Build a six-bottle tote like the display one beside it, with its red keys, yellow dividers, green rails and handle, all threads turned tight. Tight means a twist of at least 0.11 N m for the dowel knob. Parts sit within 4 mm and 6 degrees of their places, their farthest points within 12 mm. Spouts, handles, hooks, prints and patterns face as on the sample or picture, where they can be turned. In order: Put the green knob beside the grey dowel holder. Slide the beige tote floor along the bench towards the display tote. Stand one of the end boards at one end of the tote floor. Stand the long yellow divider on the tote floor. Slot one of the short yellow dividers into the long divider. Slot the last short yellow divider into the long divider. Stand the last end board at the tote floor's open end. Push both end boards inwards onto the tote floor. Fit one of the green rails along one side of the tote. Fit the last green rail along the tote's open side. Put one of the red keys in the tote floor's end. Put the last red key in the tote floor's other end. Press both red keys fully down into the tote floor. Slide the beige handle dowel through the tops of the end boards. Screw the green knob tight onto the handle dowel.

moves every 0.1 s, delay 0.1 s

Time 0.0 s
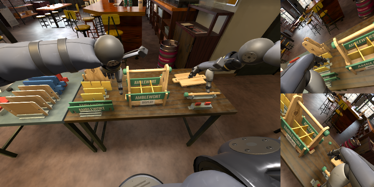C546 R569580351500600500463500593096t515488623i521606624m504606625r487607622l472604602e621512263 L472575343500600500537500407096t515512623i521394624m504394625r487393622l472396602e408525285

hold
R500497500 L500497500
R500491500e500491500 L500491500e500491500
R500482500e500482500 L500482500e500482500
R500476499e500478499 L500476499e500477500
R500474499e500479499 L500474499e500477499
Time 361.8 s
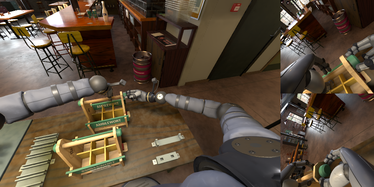C546 R475618364403500476479546586043t515518624i524576626m507576625r490540566l478540559e593591313 L452617359500600500524500403021t515472624i524435625m506436625r490460566l478461560e397555283

Lt500501500i500504500m500504500
Li500504500m500504500
Li500504500m500505500
Li500505500m500499500
Li500505500m500499500
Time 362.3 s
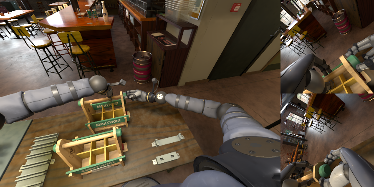C546 R475618364403500476479546586043t515518624i524576626m507576625r490540566l478540559e593591313 L452616359500600500524500403016t515473625i524441625m507442626r490460566l478461560e397555282

Lt500496499i500501499m500502499
Lt501486496i499505497m499508497r500500499l501500498
Lt502476493i498510496m499512495r500500497l501500497
Lt503472490i497513495m499513494
Lr500500497l501500497
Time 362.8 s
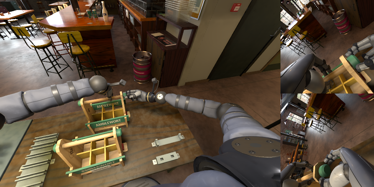C546 R475618364403500476479546586043t515518624i524576626m507576625r490540566l478540559e593591313 L452617359500600500524500403013t515470624i524443625m506443625r490460564l479461558e397555283

Li497513495m499513494r500500497
Ll501500498
Lr500500497l500500498
hold
Rt500505500i500494500m500496500 Lm500514493r500499497l500500498
hold
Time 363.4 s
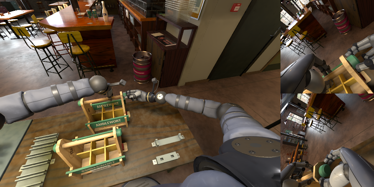C546 R475618364403500476479546586043t515518624i524576626m507576625r490540566l478540559e593591313 L452617359500600500524500403012t515470624i523443625m506443625r490460559l479461554e397555283

Rt500505500i500494500m500496500 Lr500499498l500499498
Rt500505500i500494500m500496500
Rt500505500i500494500m500496500
Rt500499500i500494500m500496500 Lr500499499l500499499
Ri500499499m500495500
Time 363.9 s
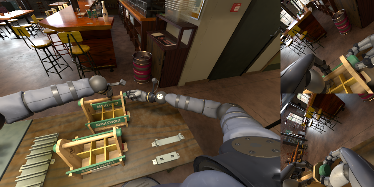C546 R475618364403500476479546586030t515523625i524567626m507569625r490540566l478540559e593591313 L452617359500600500524500403012t515470624i523443625m508443625r490459557l478460552e397555283

Rt501505499i499497499m500499500
Rt501514497i499495498m499498499r500500498l501500499 Lr499499499l500499499
Rt502519495i499492498m499496498r500500497l501500497
Rt501515497
Rt501513497r500500497
R500500500495500499500r500500497l501500498
R500500500483500496500l501501498
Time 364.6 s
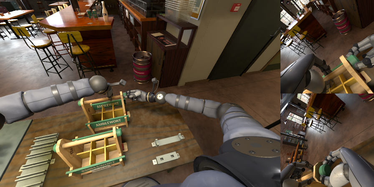C546 R475618364403500476479546586027t515525624i524566625m506568625r490540563l479540556e593591313 L452617359500600500524500403012t515470624i523443625m508443625r490458556l478458551e397555283

R500500500474500494500r500500497l500501498
R501500500469500492500t502514497i498492498l500500498
R500501500461500490500t505515497i498491498m500494498r500501497l500500498
R501501500455500488500t507517496m500493498l500501498
R501501499467500492500t508518496i498491498r500501498l500501498 Lt502476491i498514494m497515492r500499500
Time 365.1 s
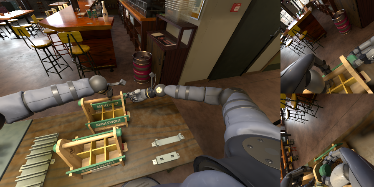C546 R475617365403500476486583554026t511525624i525565625m506568625r490540559l479540553e591576323 L452616359500600500524500403012t515469624i523442626m508442626r490458556l478458551e397555283

R500500499r500501498
R500500499497499499500i497490497m500493497l500501499
hold
Rt508518495r499502499
Rt507514497i498492498m500494498r500501500
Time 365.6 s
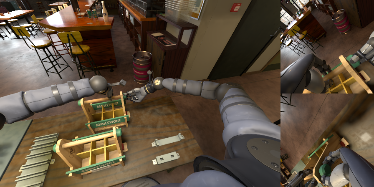C546 R475617364403500476493596528026t511526624i525566626m506568625r490542556l478542551e588574325 L452617359500600499524499403011t514468623i524442626m504442626r490457556l478458550e397555283

Rt503506499i499497499m500498499
Rt500499500i500501500m500501500r500499500
Rt500498500i500502500m500502500r500499500
Rt501497500i500503500m500503500
Rt501497500i500504500m500505500
Rt502495500i500508500m500505500r500498503l500498503
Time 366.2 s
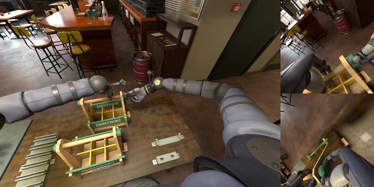C546 R475618364403500476493596527032t511522624i525568626m506570625r490542556l478542551e588574325 L452617359500600500524500403011t514469624i524443625m504443626r490457556l478458550e397555283

Rt503496500i499506500m500503500r500499506l500499503
Rt503498500r500499505l501497504
Rt502500500l501499505
Rr500500502l500500503
Rr500500502l500500503
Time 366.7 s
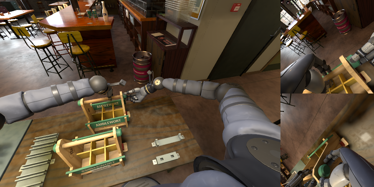C546 R475618364403500476493596527042t514518624i524575626m507575625r490540562l479539555e588574325 L452617359500600500524500403011t514469624i524443625m504443625r490457556l478458550e397555283

Rr500500502
Rr500500502
Rr500500502l500500501
R501500500t501497500i500503499m500504500r500500502l500500501
R509500502t501489500i500511499m500512500
R519500505t500486500i500514500m500514500 Lm501515492
R526498506t500489500
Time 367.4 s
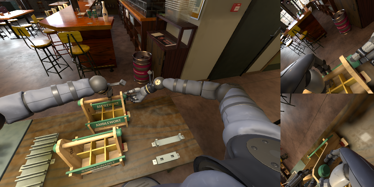C546 R476618365403500476493596528048t515515624i524579625m507579625r490540566l478539559e589574325 L452617359500600500524500403011t514469624i524443625m504443625r490457556l478458550e397555283

R529496506
R530493506
R529490507
R525490506
R520491505
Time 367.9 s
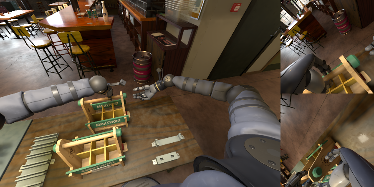C546 R491615368403500476493596527070t515504624i524589626m507589625r490540566l478539559e597572320 L452617359500600500524500403011t514469624i524443625m505443625r490457556l478458550e396555283

R511495502
R504498500
hold
hold
hold
hold
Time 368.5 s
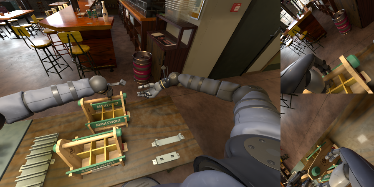C546 R497613370403500476493596528070t515504624i524589626m507589625r490540566l478539559e600571318 L452617359500600500524500403011t514469624i524443625m505443625r490457556l478458550e397555283

Lt502476492i497514494m500515491
hold
hold
L499499499
hold
L499499499
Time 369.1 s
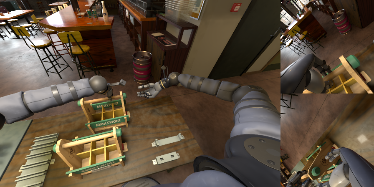C546 R497613370403500476493596528070t515504624i524589626m507589625r490540566l478539559e600571318 L452617359500600500524500403011t514470624i523444625m503444624r490457556l478458550e396555282

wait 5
L500498498
hold
hold
R500499499
hold
Lt502480494i498510496m502512494
Lt500493499i499503499m501504499
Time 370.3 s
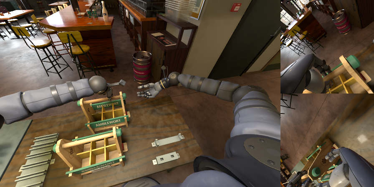C546 R497613370403500476493596527070t515504624i524589626m507589625r490540566l478539559e600571318 L451617359500600500524500403011t514470624i523444625m503444624r490457556l478458550e396555282

Lt500501500i500499500m499499500
Lt500502500i500498500m499498500
Lt500503499i500497499m499497499
Lt500504500i500496500m499496500
Lt501510500i500485500m500485500r500502504l501501504
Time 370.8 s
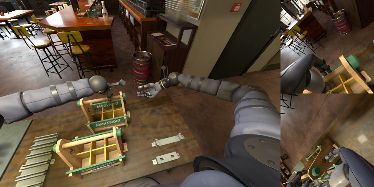C546 R497612370403500476493596528070t515504624i524589626m507589625r490540566l478539559e600571318 L451616359500600500524500403017t513473624i523441625m503441625r490457556l478458550e396555282

Lt501516500i501478501m501478501r500501504l500501503
Lt501514500i500479500m503480500r500502507l501502506
Li500488500m503488500r500500504l500501502
Lr500500504l500500502
Lr500500502l500500502
